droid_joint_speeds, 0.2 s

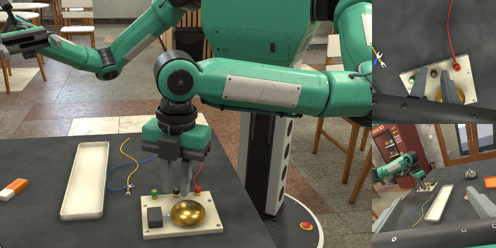R joints 13 47 12 99 121 -69 129, 581 -385 213, 46 89 -7, 88 -46 -13, 110. L joints 68 18 -66 76 -115 99 -119, 678 79 31, 0 0 -100, -18 98 0, 24. Torso joints 568. Camera 1165 377 396, -80 -46 -39, -50 87 1

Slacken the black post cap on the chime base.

[0.00, 0.00, 0.00, 0.00, 0.00, 0.00, 0.00, 0.00, 0.00, 0.00, 0.00, 0.00, 0.00, 0.00, 0.00, 0.97, 0.000]
